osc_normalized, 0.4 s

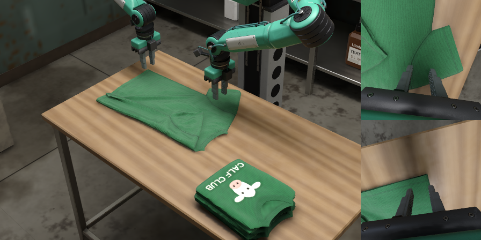R 410 -139 51, 0 0 -100, -100 1 0, 32. L 375 210 53, 0 0 -100, -100 1 0, 34. Base. Camera 1554 1310 1177, -53 -59 -61, -72 69 -5

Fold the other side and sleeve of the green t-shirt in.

[-0.004, -0.033, -0.068, 0.000, 0.000, 0.000, 0.42, -0.343, -0.006, -0.036, 0.000, 0.000, 0.000, 0.38, 0.000, 0.000, 0.000]
